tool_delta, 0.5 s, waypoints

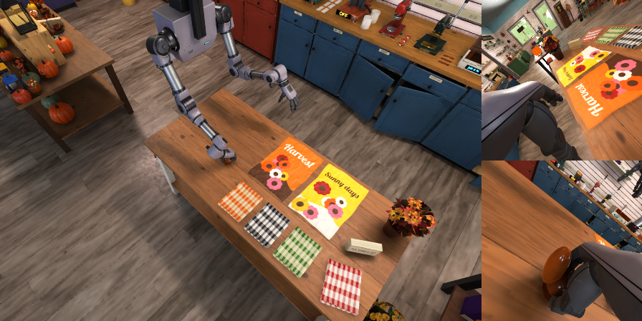R -88 1463 998, 0 100 0, 74 1 67, 45, tips 14 16 124, 23 76 125, 5 75 125, -13 71 122, -33 71 109. L 301 1214 1250, 0 100 0, -72 0 69, 96, tips 15 12 123, 26 -105 124, 5 -106 125, -16 -106 122, -40 -102 103. Base. Camera 1494, 0 83 56, 100 0 0

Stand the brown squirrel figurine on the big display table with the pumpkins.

R500500478500500500484t504537489i498477494m500486496r500493499l500498500 L500500500 B500500500
